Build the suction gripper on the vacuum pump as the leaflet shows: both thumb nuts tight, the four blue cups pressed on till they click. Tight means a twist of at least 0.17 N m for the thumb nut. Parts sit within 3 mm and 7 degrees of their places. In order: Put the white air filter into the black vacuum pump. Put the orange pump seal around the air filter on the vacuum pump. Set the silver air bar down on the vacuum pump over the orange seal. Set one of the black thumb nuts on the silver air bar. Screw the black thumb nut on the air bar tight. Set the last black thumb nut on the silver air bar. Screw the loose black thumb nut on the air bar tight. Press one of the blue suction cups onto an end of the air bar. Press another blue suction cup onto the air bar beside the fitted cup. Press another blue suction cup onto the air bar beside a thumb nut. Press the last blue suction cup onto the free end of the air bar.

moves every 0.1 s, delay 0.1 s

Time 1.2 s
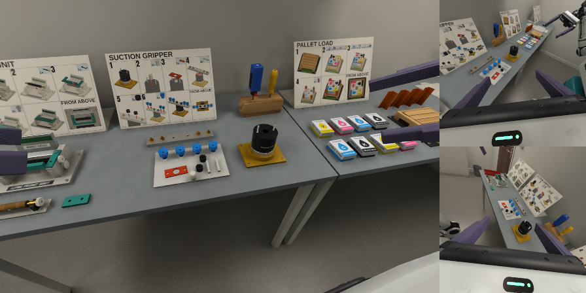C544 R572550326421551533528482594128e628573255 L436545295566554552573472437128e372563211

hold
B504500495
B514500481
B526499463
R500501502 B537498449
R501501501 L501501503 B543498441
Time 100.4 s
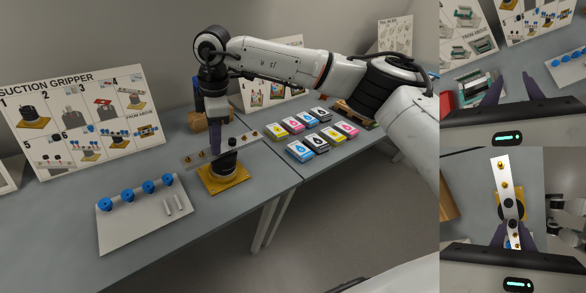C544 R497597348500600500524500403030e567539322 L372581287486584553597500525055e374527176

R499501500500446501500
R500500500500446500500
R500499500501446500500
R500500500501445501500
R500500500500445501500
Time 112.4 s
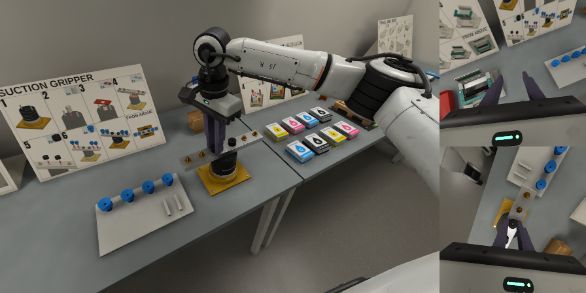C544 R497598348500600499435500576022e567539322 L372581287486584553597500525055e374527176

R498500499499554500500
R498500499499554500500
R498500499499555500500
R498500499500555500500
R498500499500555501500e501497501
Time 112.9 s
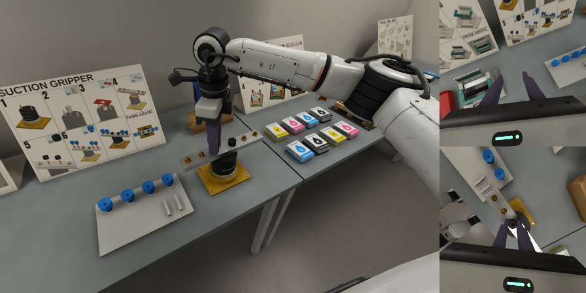C544 R497598348500600499534501594022e566540322 L372581287486584553597500525055e374527176

R498500499500555501500
R498500499500555500500
R498500499500555500500
R498500499500554500500
R499500499499554500500
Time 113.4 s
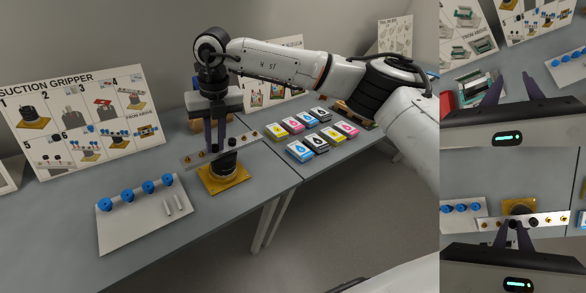C544 R497598348500600499598500518022e567539322 L372581287486584553597500525055e374527176

R499500499499555500500
R499500499499555500500
R499500499499555500500
R499500499499555500500
R499500499499554500500
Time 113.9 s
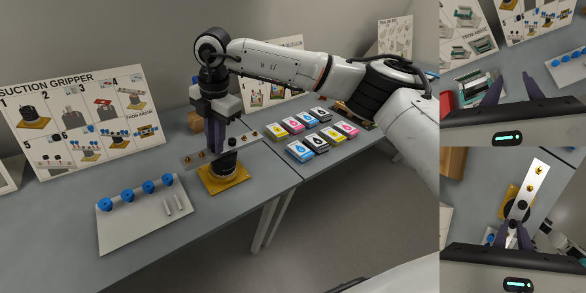C544 R497598348500600500564500424022e567540322 L372581287486584553597500525055e374527176

R499500499499549500500
R499500499499529500500
R499500499499509500500
hold
hold
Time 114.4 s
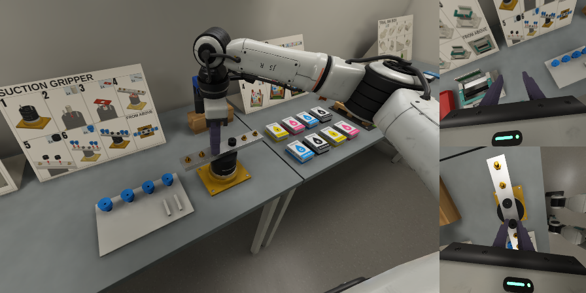C544 R497598348500600500513500401022e567540322 L372581287486584553597500525055e374527176

R499500499499500500510
R499500499499500500508
hold
hold
R500500500500495500500
R500501500500476500500
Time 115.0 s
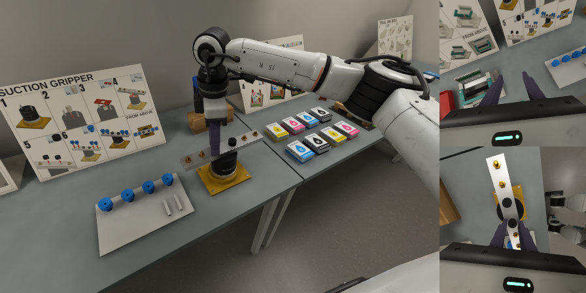C544 R497598348500600499514499401030e566540322 L372581287486584553597500525055e374527176

R500500500500457500500
R500500500500450501500
R500500500500449501500
R500500500500449500500
R500500500501449500500
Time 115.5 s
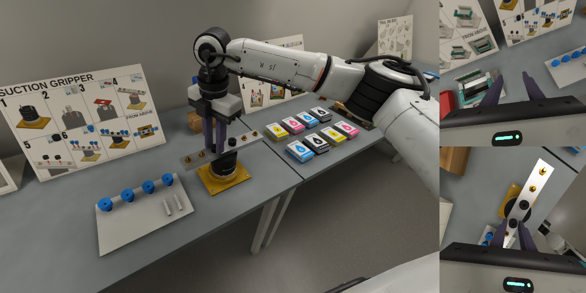C544 R496598348499600499582500443030e567540322 L372581287486584553597500525055e374527176

R500500500501449500500
R501500500500449500500
R500500500500449500500
R500500500500449501500
R500500500500449501500
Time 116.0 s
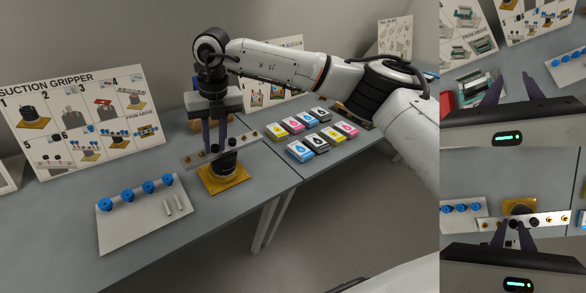C544 R496598348500600499593500537030e566540322 L372581287486584553597500525055e374527176

R500500500500449500500
R500500500500449500500
R500500500500449501500
R500500500500449501500
R500500500501449500500
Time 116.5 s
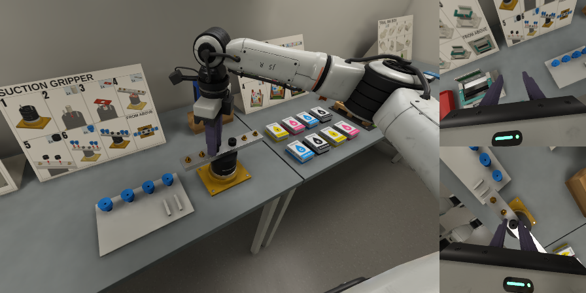C544 R497598348500600499521501598030e567540322 L372581287486584553597500525055e374527176

R500500500501449500500
R500500500500449500500
R500500500500449500500
R500500500500449501500
R500500500500449501500
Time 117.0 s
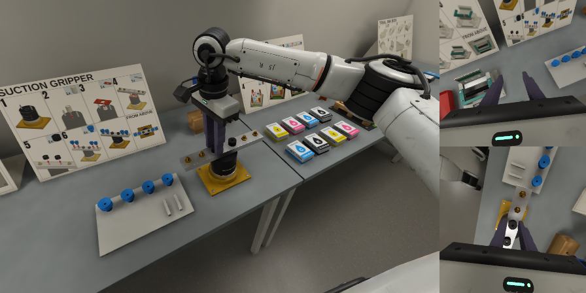C544 R496598348500600499430500572030e567540322 L372581287486584553597500525055e374527176

R500500500500449500500
R500500500500449500500
R500500500500454500500
R500500500501473500500
R500500500501491500500
